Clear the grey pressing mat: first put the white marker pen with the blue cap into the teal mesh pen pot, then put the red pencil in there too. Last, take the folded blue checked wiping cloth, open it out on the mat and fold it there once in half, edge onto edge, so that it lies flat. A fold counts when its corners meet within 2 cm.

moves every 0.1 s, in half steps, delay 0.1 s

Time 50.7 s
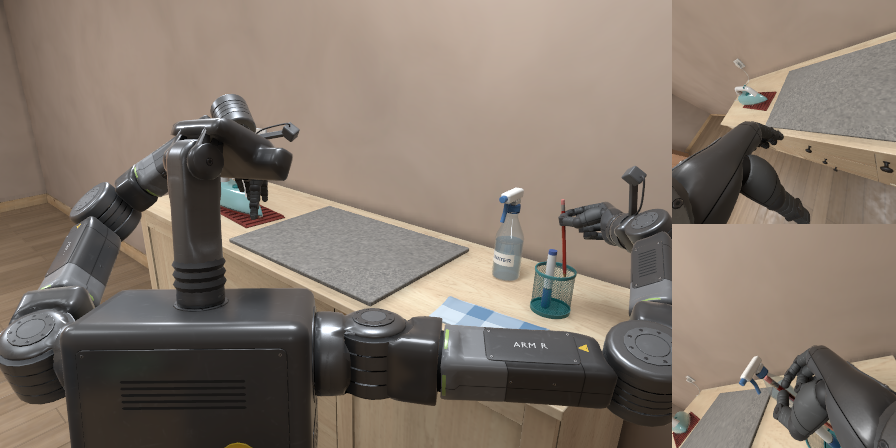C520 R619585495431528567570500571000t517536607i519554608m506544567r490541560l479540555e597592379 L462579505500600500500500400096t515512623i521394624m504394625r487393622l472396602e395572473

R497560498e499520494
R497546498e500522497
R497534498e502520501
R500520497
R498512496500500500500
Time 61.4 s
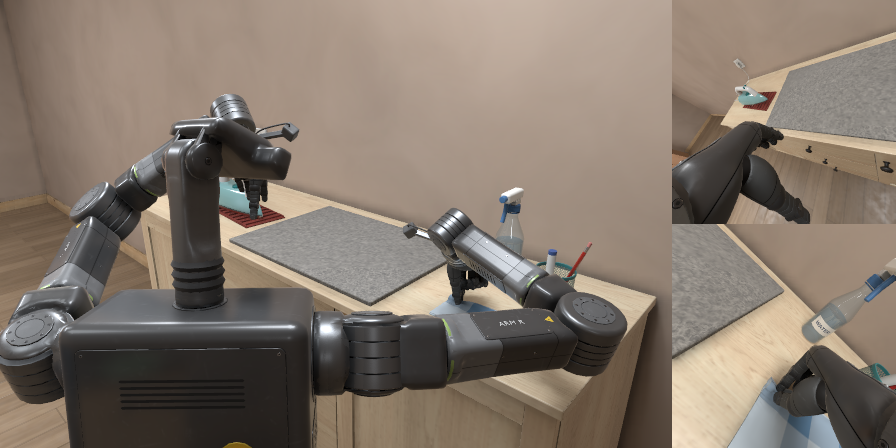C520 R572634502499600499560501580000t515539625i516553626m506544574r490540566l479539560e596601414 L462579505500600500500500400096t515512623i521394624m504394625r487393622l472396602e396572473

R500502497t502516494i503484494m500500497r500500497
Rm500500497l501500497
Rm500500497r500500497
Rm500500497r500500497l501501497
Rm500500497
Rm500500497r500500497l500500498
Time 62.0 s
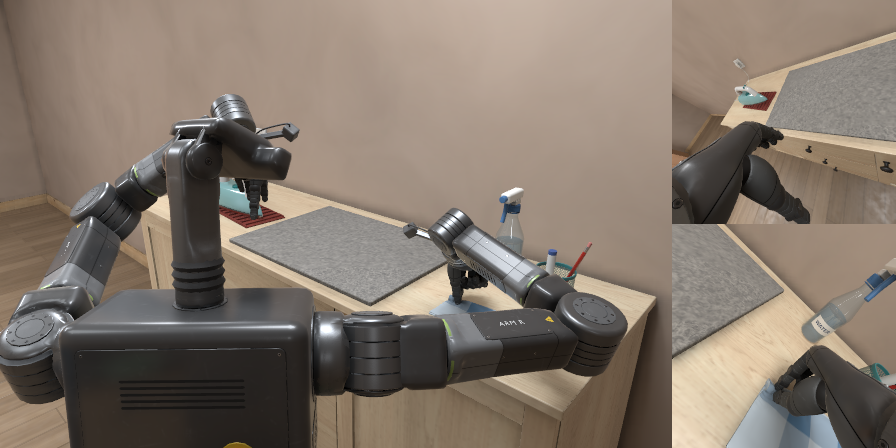C520 R572634501499600499560501580000t516540625i520553626m506544570r490540562l479539556e596601414 L462579505500600500500500400096t515512623i521394624m504394625r487393622l472396602e396572473

R498496499m500500497r500500497l500500498
R497494498m500500497l500500498
R494488498m500500497r500501498l500501498
R491476496m500500497l500501498
R488460493m500501498r499501498
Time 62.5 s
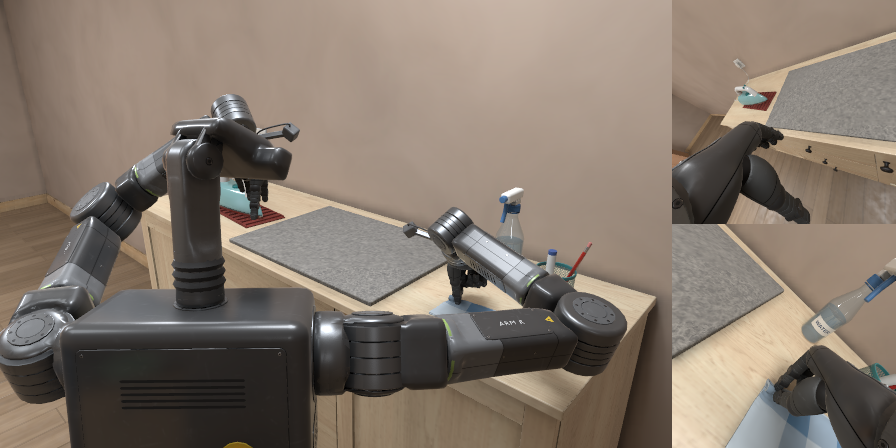C520 R572634501499600499560501580000t515540625i520552626m506544565r490540558l479540553e596601414 L463579505500600500500500400096t515512623i521394624m504394625r487393622l472396602e396572473

R482448491i499485494m500501498r499501499l500501499
R477442488
R475444487r500502499
R475446487
R481458489
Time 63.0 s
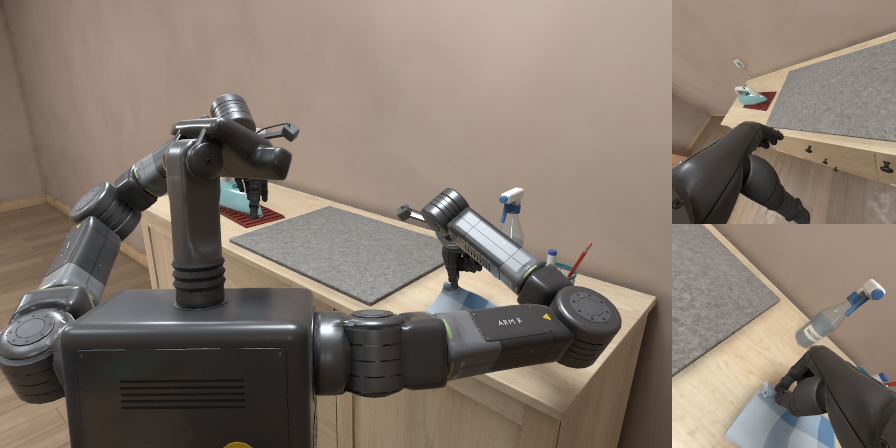C520 R568622499500600499560501580000t512540625i518551626m506545562r490542556l478542551e595600418 L462579505500600500500500400096t515512623i521394624m504394625r487393622l472396602e396572473

R486472492
hold
R497494498
hold
hold
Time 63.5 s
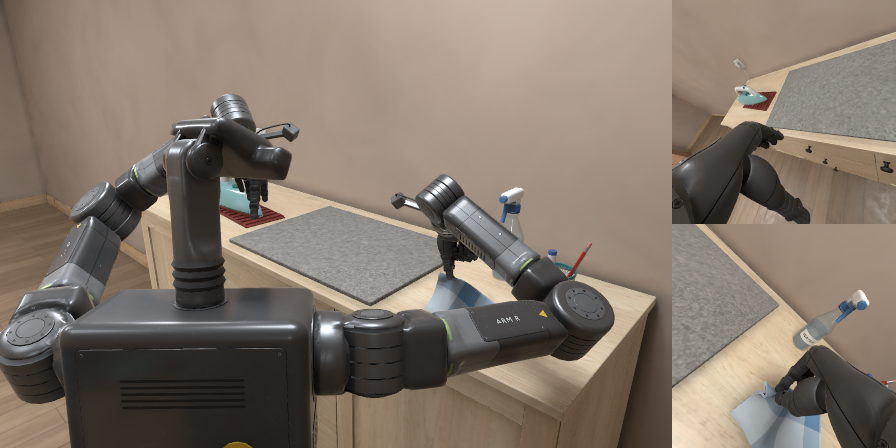C520 R565616498499600499560501580000t512540625i518551626m506545562r490543556l478542551e594600421 L462579505500600500500500400096t515512623i521394624m504394625r487393622l472396602e396572473

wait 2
R488496506
R477494515498498499500
R456490532498494499500
R438488547500492500500
R422486559500490500500
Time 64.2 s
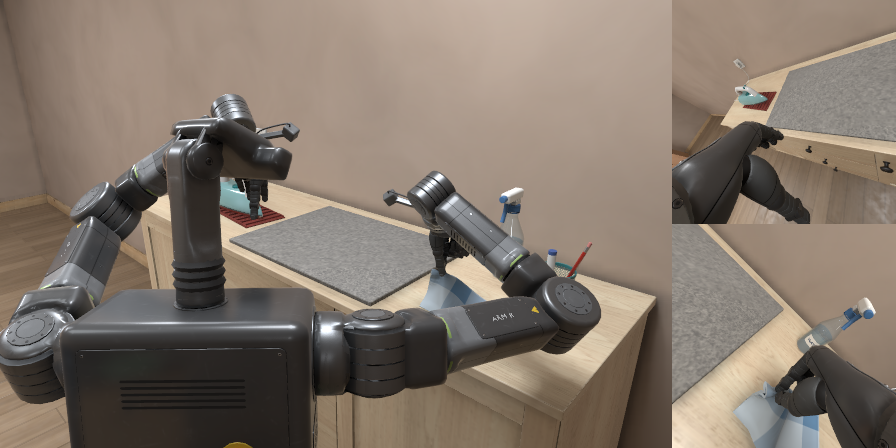C520 R560616503500600498558502581000t512540625i518551626m506545562r490543556l478542551e592601427 L462579505500600500500500400096t515512623i521394624m504394625r487393622l472396602e396572473

R415484564500490500500e450490585
R411484567500488500500t504516494e450478578
R414482566502488501500e442478576
R414484566502488501500e436488574
R414484566502490501500e431488571
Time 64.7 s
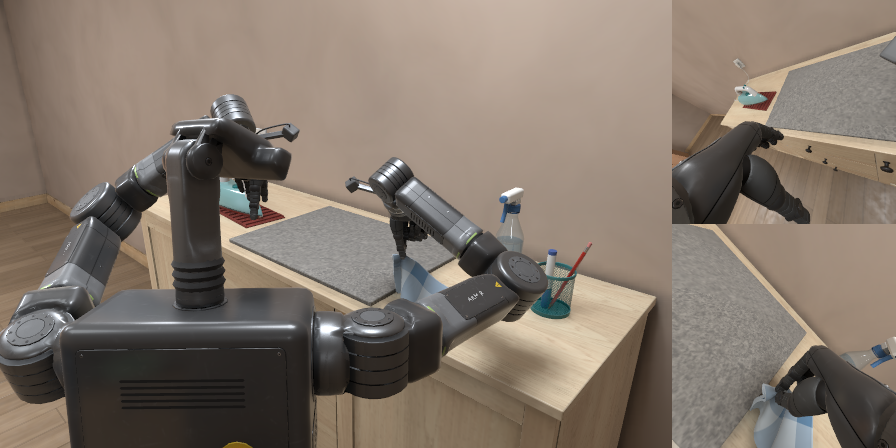C520 R540612519499600498550502586000t512540625i518550625m506545562r490543556l478542551e580599448 L462579505500600500500500400096t515512623i521394624m504394625r487393622l472396602e396572473

R411484567501490498500
R411484567501488498500
R414484566503488500500
R415486564502488501500i502486494
R422494562502492501500
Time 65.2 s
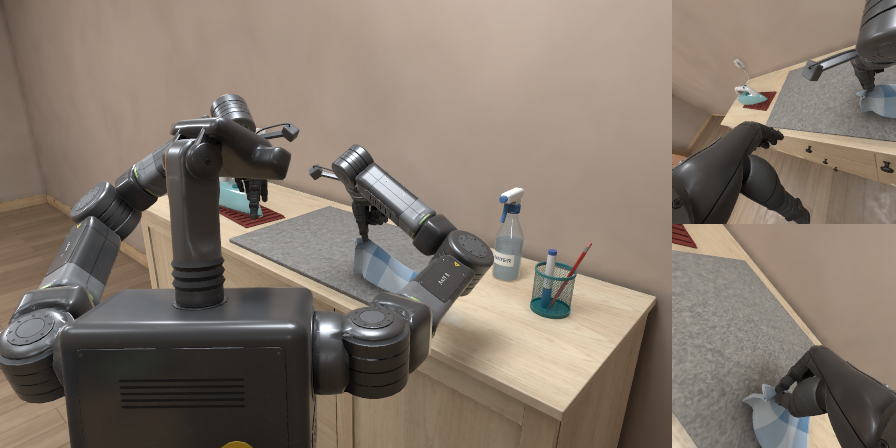C520 R519609537500600498542502591000t512540625i518550625m506545562r490543556l478542551e561595464 L462579505500600500500500400096t515512623i521394624m504394625r487393622l472396602e396572473

R429504557502494501500
R443524550501496498500t503516495
R458536544
R475546541
R486548539502500501500
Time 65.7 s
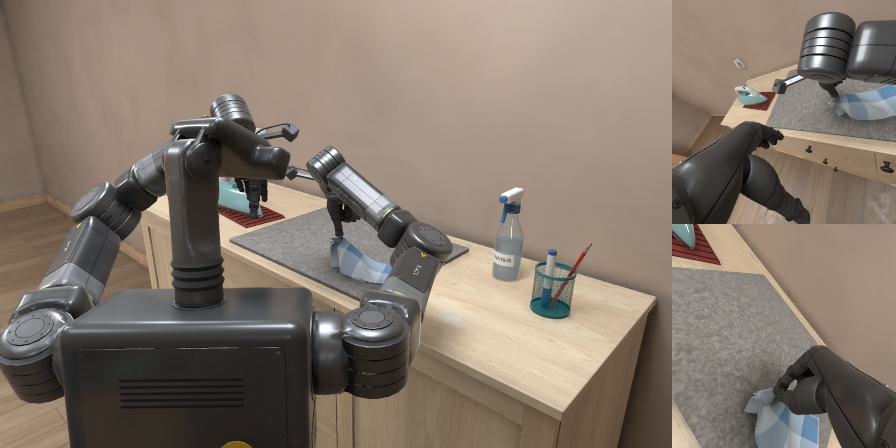C520 R505614551500600497538502592000t511547623i521545624m506545562r490543556l478542551e545594473 L462579505500600500500500400096t515512623i521394624m504394625r487393622l472396602e396572473

R496550536
R500546534
R505542531i498492497
R505534526
R505528521t506508497
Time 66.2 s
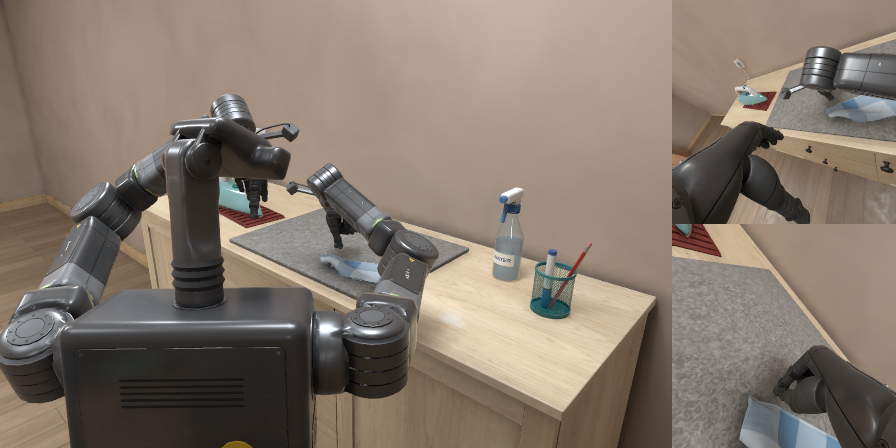C520 R504625559500600497538502592000t510548622i520546624m506545562r490543556l478542551e539599475 L462579505500600500500500400096t515512623i521394624m504394625r487393622l472396602e396572473

R504524515t507496502i499505501m500500502r500499501l500500501
R503514510t507495502i500505502m500499506r500498505l501499504
R502508504t506497501m500499508r500498507l501498506
Rt506502499i501499500m500499505r500499504l501498504
Ri501499500l500500501
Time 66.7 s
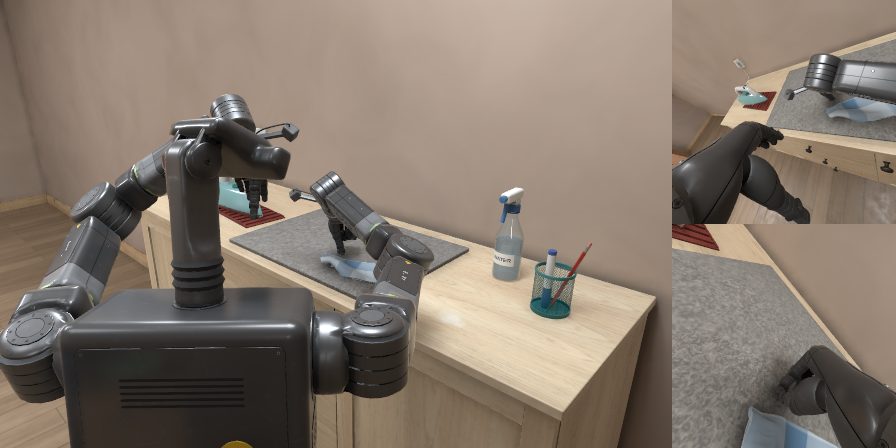C520 R505631563500600498538502592000t508545623i518548625m506544569r490541561l479540556e537601475 L462579505500600500500500400096t515512623i521394624m504394625r487393622l472396602e396572473

Rt506501500m500500499r500500499
Rt505499501i500502501
Rt505498501i500503501m500500501r500500501
Rt504497501i500504501m500500502r500500502l500499502
Rt504496501i501505502m500500503l500500501
Rt504491502i501509503m500500503r500500502l500500502
Rt504485501i500517503m500500503r500500502l500500502
Rt503483500i499517501m500500503r500500502
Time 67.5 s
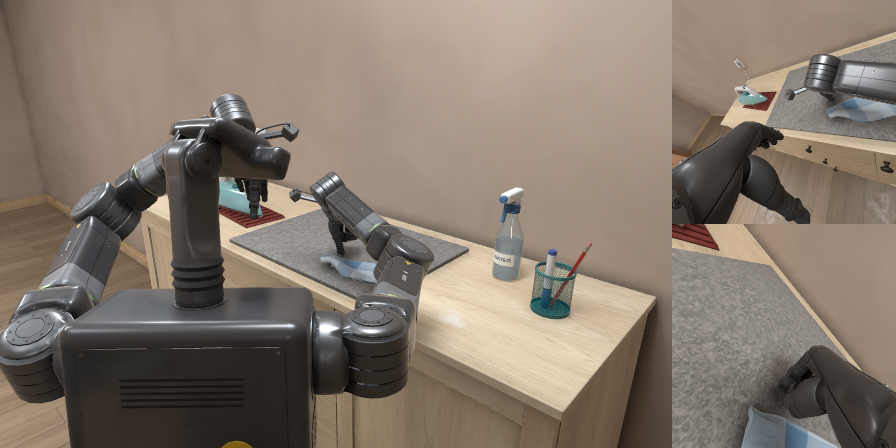C520 R505631563500600498538502592000t510542623i520550625m506544572r490541563l478540557e537601475 L462579505500600500500500400096t515512623i521394624m504394625r487393622l472396602e396572473

Rt501489500i497515500r500500502
Rt501494500i497510498
Rt501499501i497504499r500499501l501499501
Ri498500499
Rt501501500i499498500
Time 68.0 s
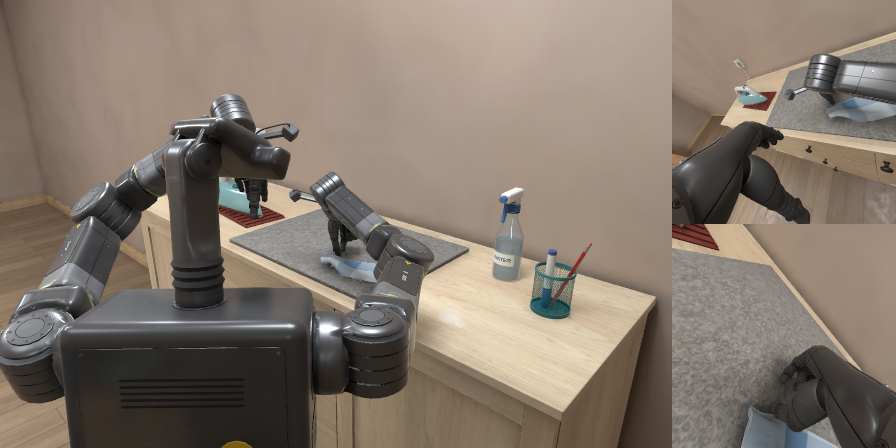C520 R505631563500600498538502592016t513526624i517569625m506544575r490541566l478539559e537601475 L462579505500600500500500400096t515512623i521394624m504394625r487393622l472396602e396572473

hold
hold
R498488499t501494500i500506500
R500476497t501493500i499507500
R501456488
R505442474
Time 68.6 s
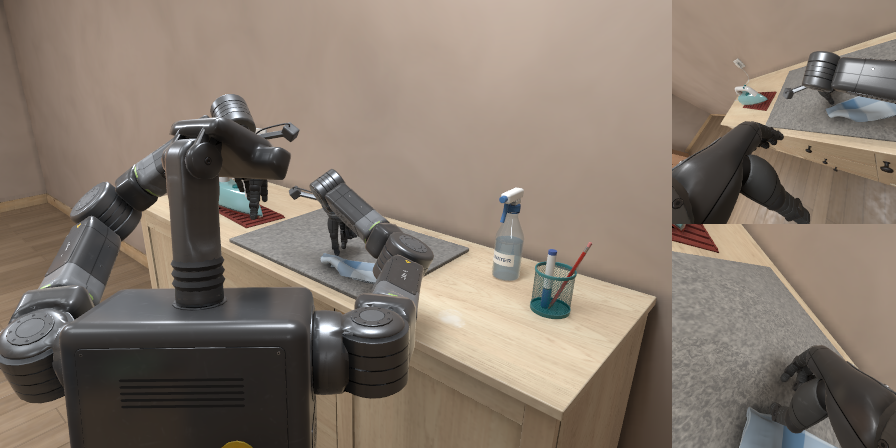C520 R505628563500600498538502592022t515522624i515573625m506544575r490540566l479539560e536600475 L462579505500600500500500400096t515512623i521394624m504394625r487393622l472396602e396572473

R511430451
R514428433
R518430424
R517436426e549482481
R514454441t500500501e536484484
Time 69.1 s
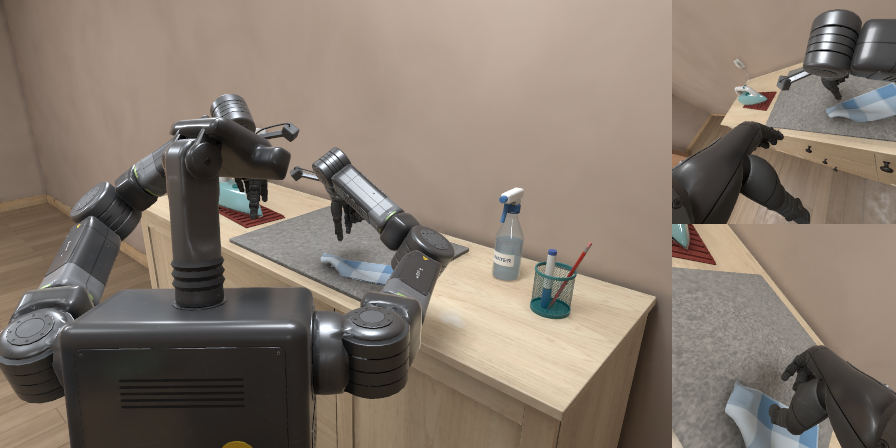C520 R509612550500600499538501592024t515520624i515574625m506544575r490540566l479539560e545596473 L462579505500600500500500400096t515512623i521394624m504394625r487393622l472396602e396572473

R507470460e522488491
R501486481
R500494493
hold
hold
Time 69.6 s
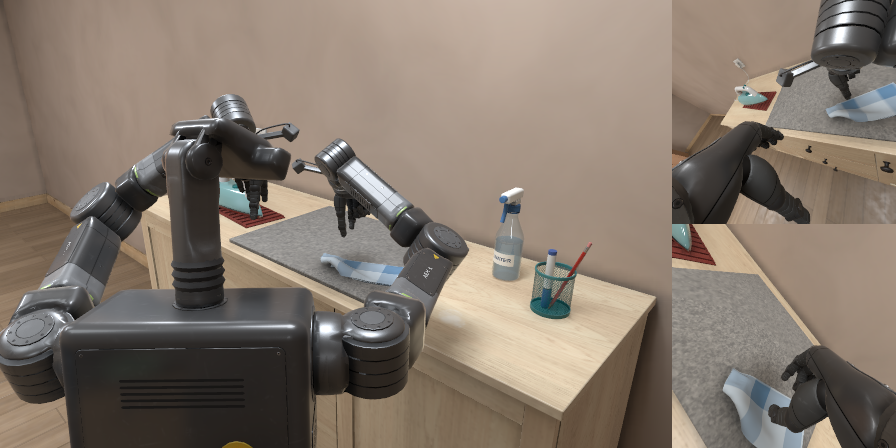C520 R510607543500600498538502592024t515520625i515574625m506544575r490540566l479539560e551593470 L462579505500600500500500400096t515512623i521394624m504394625r487393622l472396602e396572473

hold
Li499500500m500507500r500502500
Li497500500m500533494r500520501l501508504
Li495500500m501556473r501552487l503537506
Li495500500m502552456r502563458l507561486
Lm502530460r502544447l507556457
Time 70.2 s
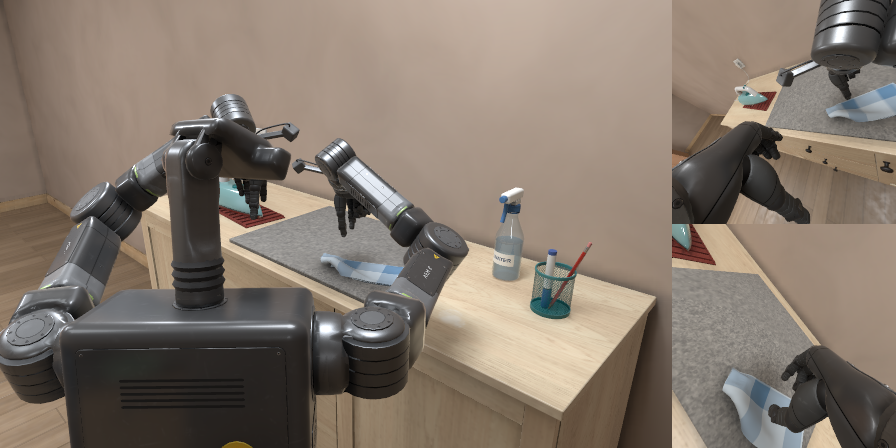C520 R510607543500600498538502592024t515520625i515574625m506544575r490540566l479539560e551593470 L462579505500600500500500400080t515512623i517395624m505439611r488430618l473418609e396572473

Lm501509477r502516459l505528452
Lm501503491r501502485l501504470
Lm500500494r500500498l500499493
Lm500500496r500500498l500500498
Lr500499497l500500498
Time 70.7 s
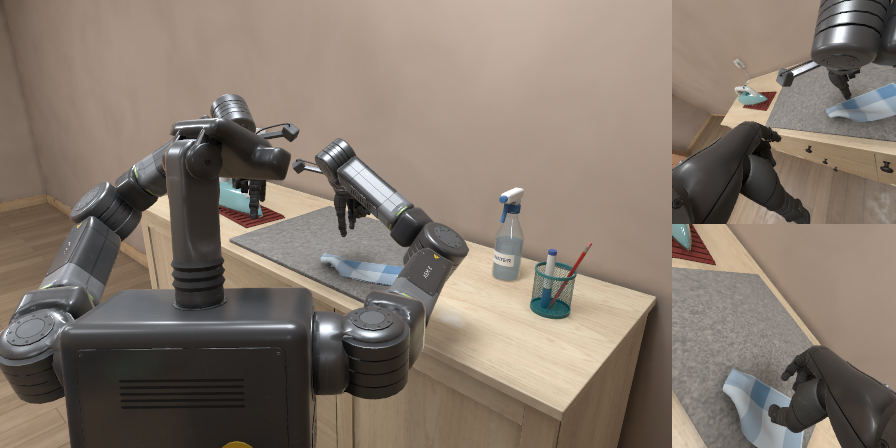C520 R510607543500600498538502592024t515520625i515574625m506544575r490540566l479539560e551593470 L462579505500600500500500400072t515512623i515395624m506457576r490460570l479461562e396572473

Rt500502500i500499500 Lt500498501i500506502r500500496
R502498494500498503500t500506500i500495500 L505504504500502497500t500493502i500513502r500500498e492494497
R509502492502498504500 L512514514501506496500t500488501i500516501e486490495
R519506484504498505500i500495500 L526530532499512492500t500487501i500512500e488492496
R529512477504496508500t500504499m500500499 L543548549497520488500t500490500i500509500e491498498
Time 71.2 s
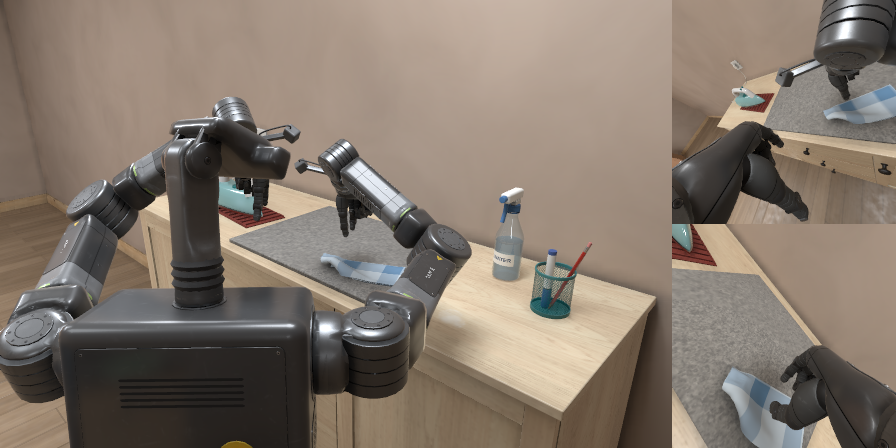C520 R511608542498600499537502593017t515525625i515570626m506544575r490540566l479539560e552594469 L464581507502600500498500400057t515505625i515409626m506457575r490460566l479461559e395571473

R540514472505496511500t500501500i500499500m500500499 L556562566496524482500i500511500e502520507
R547516470505496514500i500499500m500499500 L563568573497528480500t500497498i500512500
R546516467507496515500t500499500m500500501 L567572574498528479500t500492499i500511499
R548518466505496514500 L568576577498528479500t500489500i500512500
R548518466505496511500 L568576577499524482500t500488500i500505500
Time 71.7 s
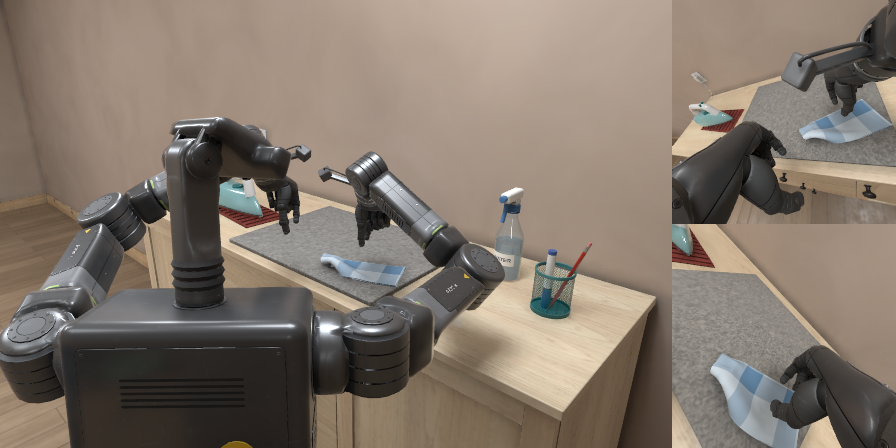C520 R522612535488599503534501594014t515527624i515568626m506543574r490540566l479539560e566601461 L480597524515599494476498403036t515492624i515425625m506457575r490460566l479461559e397578475

R545518466505496511500 L566574576499520484500t500489500i500504500
R542518469504496508500 L565570570499516487500t500490500i500503500e574534504
R539516471502496507500 L560564564498514489500t500497500i500502500e577512497
R529512477 L545548550500510493500t501492499i501512498m500500498r500500498l500500499e569498494
R519506484500500503500 L528530533502506494500t500498500i500501500m500499500r500499500l501500500e549494494
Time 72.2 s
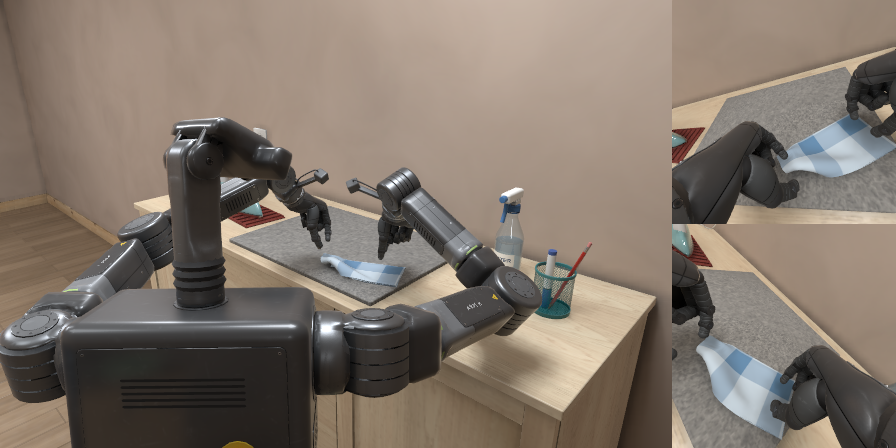C520 R532617528480598506531500595015t515527624i515568626m506543575r490540566l479539560e578607449 L496615541524596488461498408020t515479624i515431625m506457574r490460566l479461559e413588477

R507502490 L514514515i500501500m500500501r500499500l500500501
L504504505t501488498i501508498m500500499r500500499l500500499
Lt499498500i499498500m500500501r500501500l500500501
R498498499
Lt499505501m500500501r500500501l500500501
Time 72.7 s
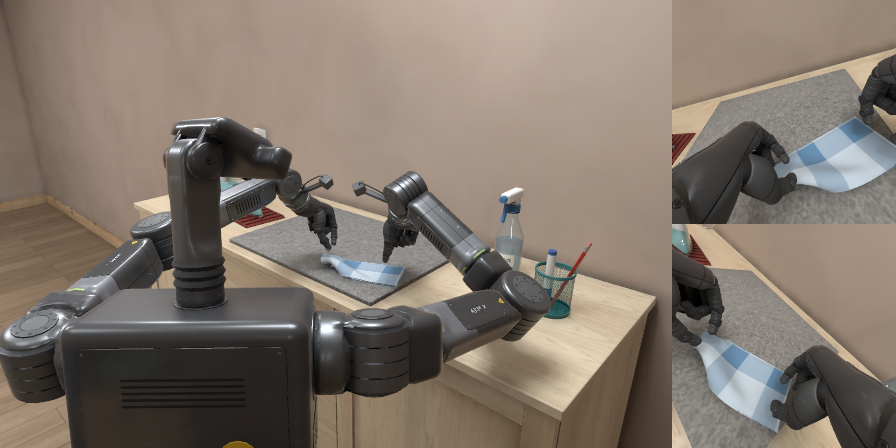C520 R534618527479598506531500595015t515527624i515568626m506543575r490540566l479539560e581607445 L499618545526596488459500409008t516470624i516438624m506456574r490460565l479461559e419587476

hold
hold
L496496495
L496494495
hold
hold
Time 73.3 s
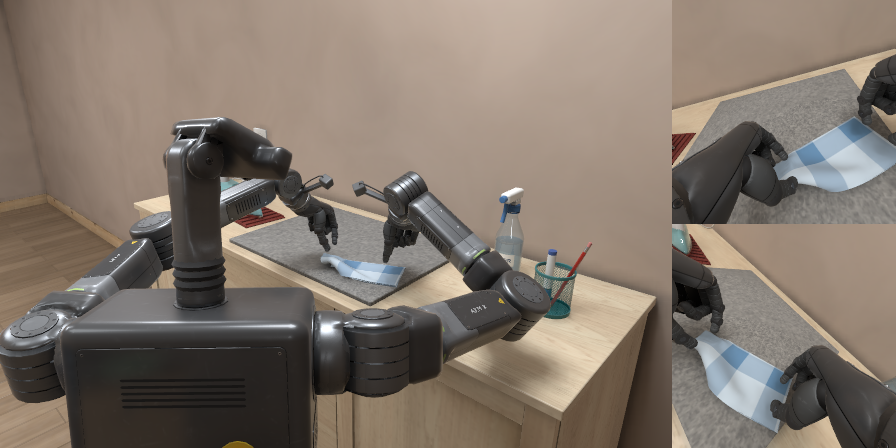C520 R534618527479598506531501595015t515527624i515568626m506543575r490540566l479539560e581607445 L499618544526596488459500409015t515474624i515433625m506456575r490460566l478461560e419587476

hold
R500508497 L498504496500502500500
R502522497500502500500 L499510494500506500500e504500501
R505540496500504500500 L502522494497508500500e507502498
R505548496498506499500 L502528494497510500500e508508499
R504546498 L502532494500508500500
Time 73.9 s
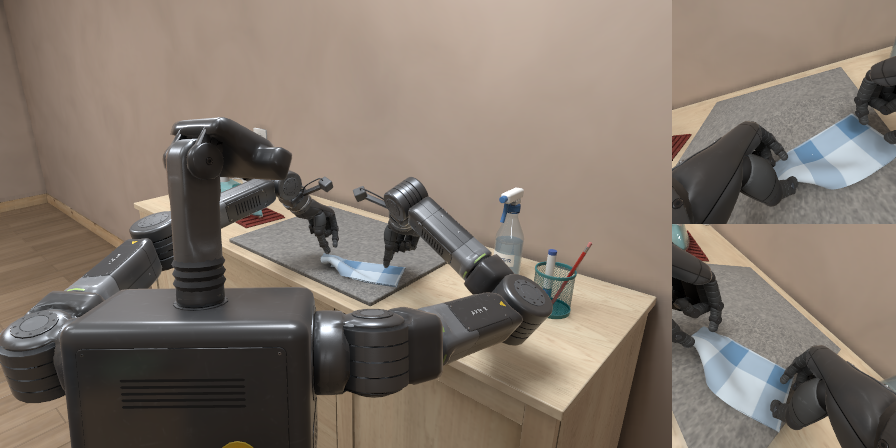C520 R535621527479598506532501595015t515527624i515568626m506543575r490540566l479539560e582609444 L500619544525596487457499410015t515474624i515433625m506456575r490460566l478461560e419587476

R501536498 L500528497
R498522499 L497520498500502500500
R498512496 L498510496
L498504496
Ri500499500
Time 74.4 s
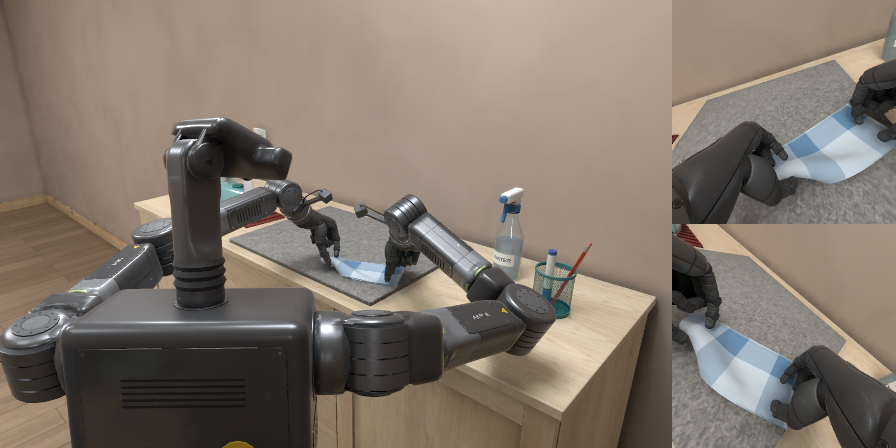C520 R536631527480598506534501594015t515527624i515568626m506543575r490540566l479539560e583612442 L500627543524596485453498412015t515474624i515433625m506456575r490460566l478461560e419590476

R498502499
hold
R497500498499500502500i499498499
hold
hold
hold
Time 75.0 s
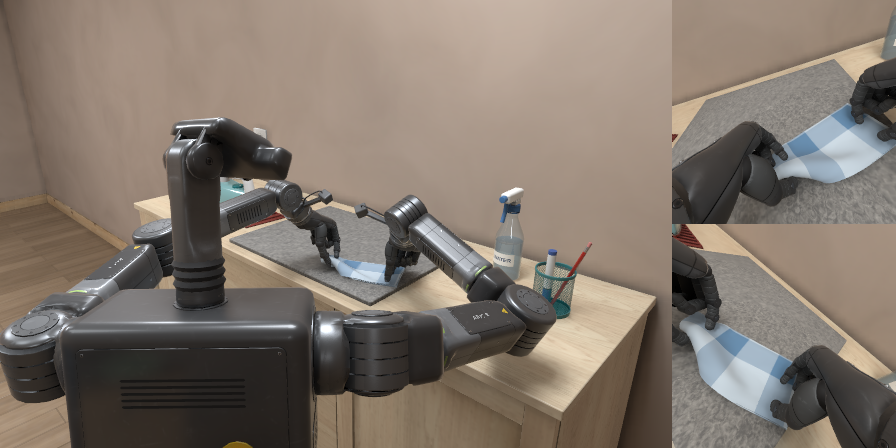C520 R536631527479598506534501594014t515527624i515568625m506543575r490540566l479539560e583612442 L500627543524596485453498412015t515474624i515433625m506456575r490460566l478461560e419591476

R500500497t500504500i500496500 Lt500494500i500504500
hold
Rt500504500 Li500504500
Rt500504500i501496500 Lt500496500i500504500
Ri501495500 Lt500496500i500504500
Rt500504500 Lt500496500i500504500
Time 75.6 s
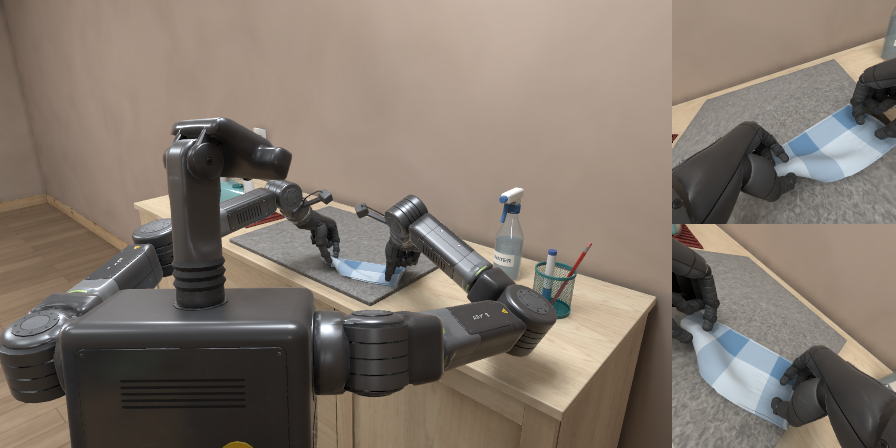C520 R536631527479598506534501594009t515531624i515566625m506543575r490540566l479539560e583612441 L500627543524596485453498412006t515468624i515437625m506457574r490460566l478461560e419591476

Rt500504500i500494500 Lt500496500i501505500
Rt500504500i500494500 Lt500496500
Rt500504500i501494500 Lt500496500i501505500
Rt500504500i501492499 Lt500495500i500505500
Rt500504500i501492499 Lt500495500i500505500
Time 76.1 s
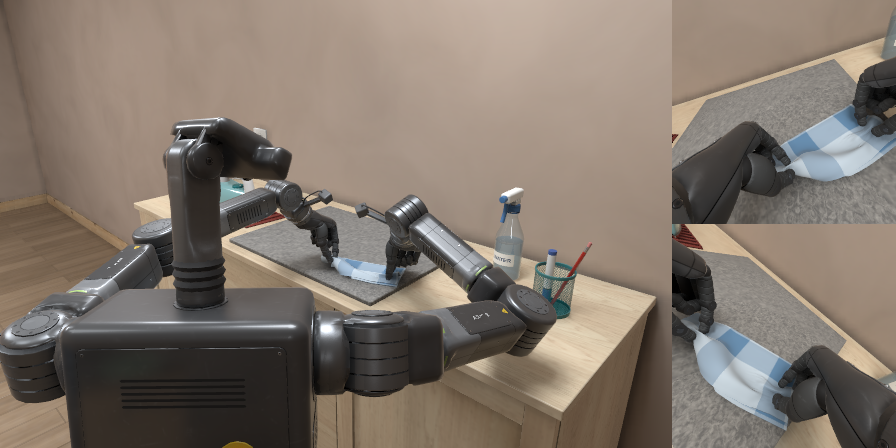C520 R536631527479598506534501594002t515536624i515561626m506543575r490540566l479539560e583612441 L500627543524596485453498412000t515463624i516443625m506457574r490460566l478461560e419591476

Rt500504500i501492499 Lt500495500i501505500
Rt500504500i501493499 Lt500494500i501506499
Rt500505500i501494499 Lt500493499i501507498
Rt499506499i500497499 Li500504499
Rt499507499 Lt501490497i502511497m500500499r500500499l501500499
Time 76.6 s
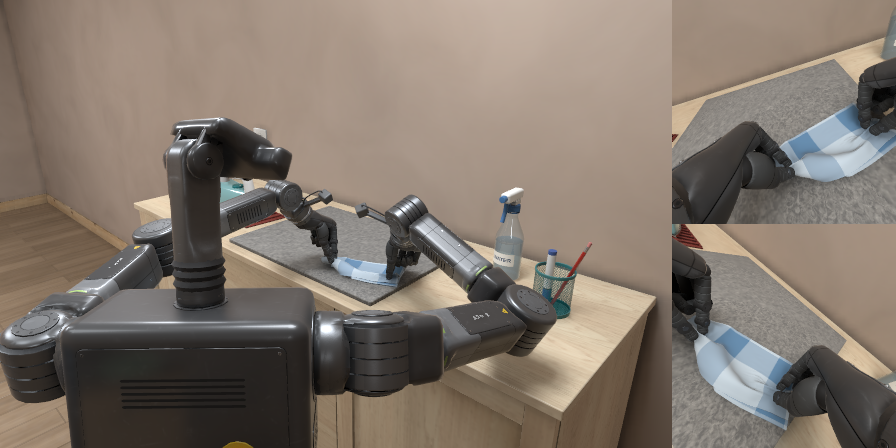C520 R536631527479598506534501594000t516540625i516555626m506543575r490540566l479539560e583612441 L500627543524596485453498412000t515460626i516445626m506457574r490460566l478461560e419591476

Rt500505499i501495499 Lt501485494i503516494m500500497r500500497l501500497
Rt501508497i502489497m500500498r500500499l500501499 Lt502482493i504520493
Rt501513494i503483494m500500497r500500497l500500497 Lm500500497r500500497
Rt501517493i503480493m500500497l501500497 Lm500500497r500500497l501500497
Rm500500497r500500497l501500497 Lm500500497
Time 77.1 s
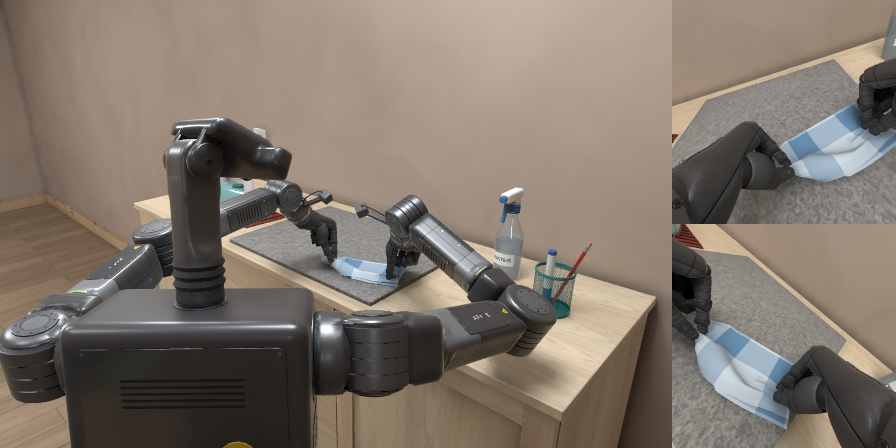C520 R536631527479598506534501594000t516540625i517554626m506544573r490540565l479539559e583612441 L500627543524596485453498412000t515460626i516447626m506456571r490460563l479461557e419591476

R497500498m500500497r500500497l501501497 Lm500500497r500500497
Rm500500497r500500497 Li503518493m500500497r500500497l500500498
Rm500500497r500500497l500500498 Lm500500497l500500498
Rm500500497r500500497l500500498 Lm500500497r500499497l500500498
Rm500500497l500500498 Lm500500497l500499498
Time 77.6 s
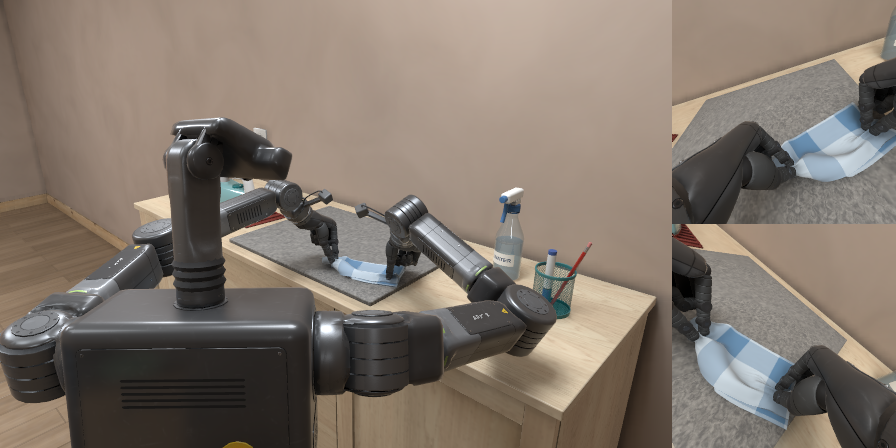C520 R536631527479598506534502594000t516540625i518553626m506544569r490540561l479540555e583612441 L500627543524596485453498412000t517461626i520447626m506456567r491460559l479461554e419591476

Rm500500497r500501498l500501498 Li495516493
Rm500500497 Lt504485494i496514494m500499498r499499499
Rr500501498l500501499 Li495511495l500499499
Rm500501498r499501499l500501499 Lt504491497m500499499r499498499
Rr499501499 Ll500499499
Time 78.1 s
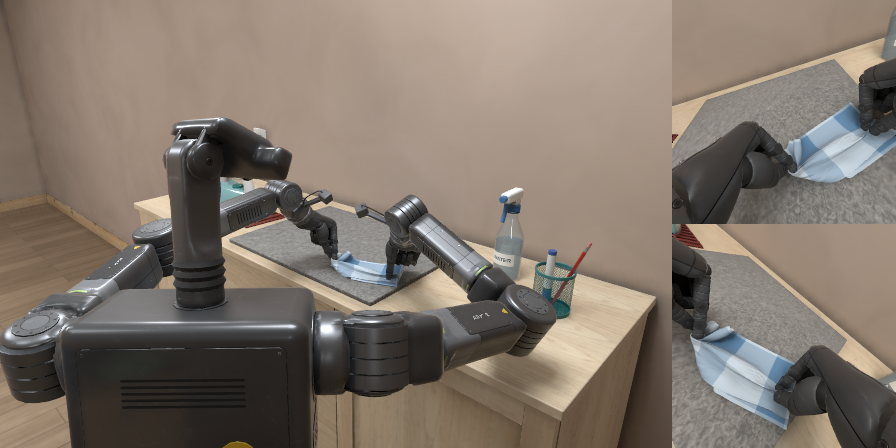C520 R536631527479598506534502594000t515540625i518553626m506544564r491541558l479541552e583612442 L500627543524596485453498412000t512448621i524457623m506455563r490459557l479459552e419591476

R497496498r499501499l500501499 L497494498i498509496
R497490498501500498500r500502499 L497488498
R497476498 L497476498503500500500r500499500
R500462497504502498500 L498466496
R500452497 L498460496506500499500e501476498
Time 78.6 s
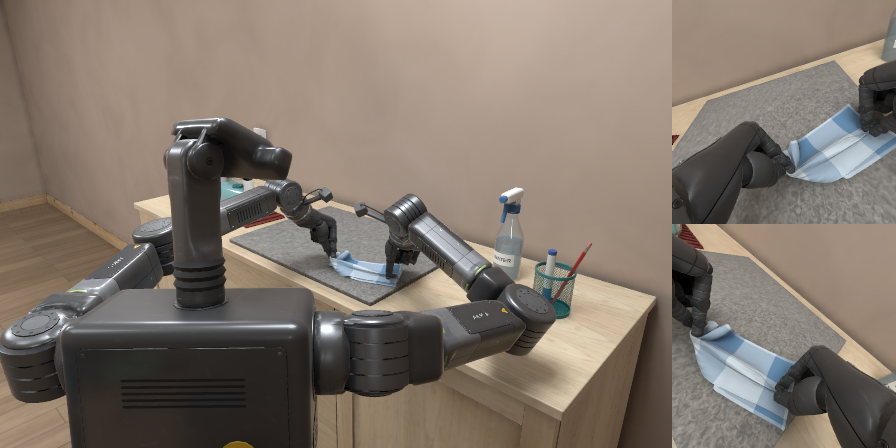C520 R535630527479598506534501594000t515541625i518552626m506545563r490543556l478542551e582612442 L500625543524596485453498412000t509449621i520457623m506454563r490457556l478458551e419590476

R498452496502500497500 L498460496e505468496
R497462498 L497468498e502474494
R497474498501500498500 L497478498501500498500
R498488499 L497490498
hold
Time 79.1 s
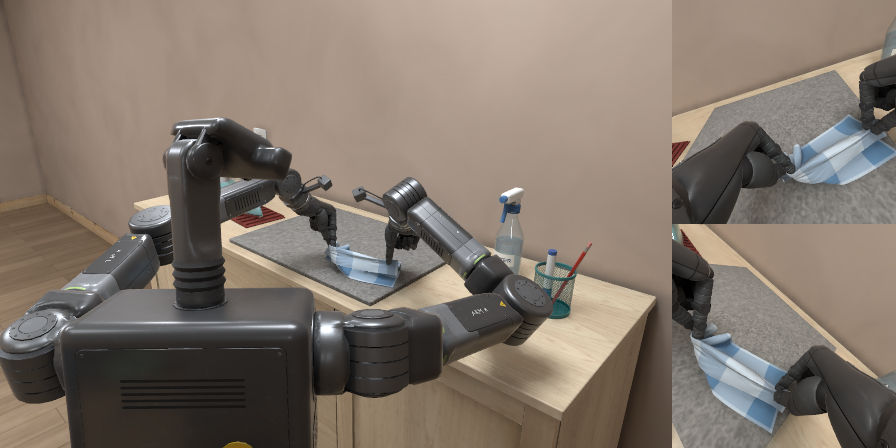C520 R535621526481598508534499594000t515541625i518552626m506545563r490543556l478542551e581609444 L500618543525596488453501412000t509449621i520457623m506454563r490457556l478459551e418584475

hold
hold
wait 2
R499496502 Lt507493498
R501492506 L500500497t507501501i498501499m500500502r500501502l500500502
R502490511 L500502497t506514503i496488502m500503505r500502506l501501503
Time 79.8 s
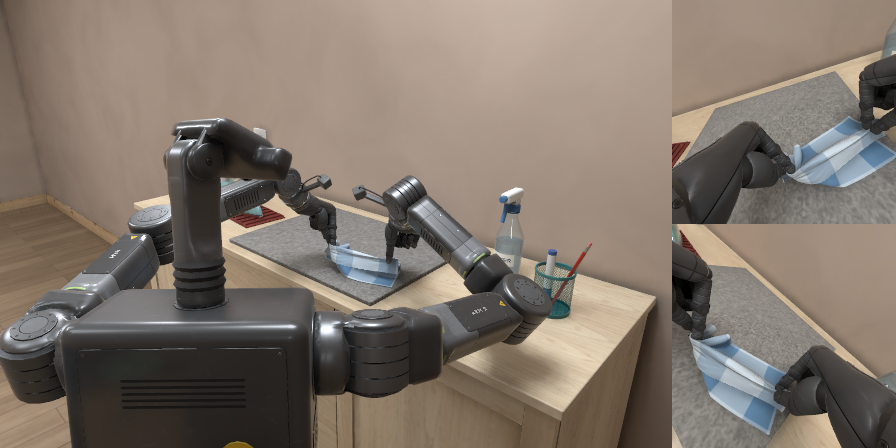C520 R536620527481598508534499594000t515541625i518552626m506545563r490543556l478542551e581608445 L500617543525596488453501412000t509449622i520457623m506454563r490457556l478459551e418584475

R502488514 L498504496t506517502i496480502m500502507r500504507l500501506
R501488516 L497504498t507520502i497477503r500502507l500501504
R502486514 L497504498t508525504i495471505
R502488511 Lt513529506i494469506m500500505r500500502l500500502
R501490508 L498500496t508515503i496486502m500501504r500500502
